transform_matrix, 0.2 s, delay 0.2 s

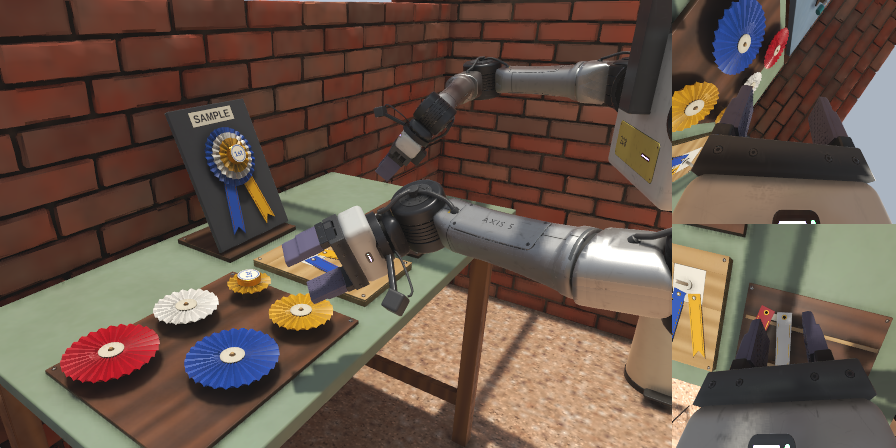R 568 -152 139, 61 -1 -79, -2 -100 0, 43. L 610 435 167, 87 28 -42, 30 38 87, 70. Base. Camera 447 1011 488, 19 -90 -39, -98 -20 -1
right matrix: 0.790 -0.020 0.612 0.568 -0.014 -1.000 -0.013 -0.152 0.613 0.002 -0.790 0.139; gripper: 0.043
left matrix: -0.401 0.299 0.866 0.610 0.882 0.381 0.276 0.435 -0.247 0.875 -0.417 0.167; gripper: 0.070
base: 0.000 0.000 0.000

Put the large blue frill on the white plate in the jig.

left matrix: -0.242 0.329 0.913 0.637 0.970 0.086 0.226 0.431 -0.004 0.940 -0.340 0.154
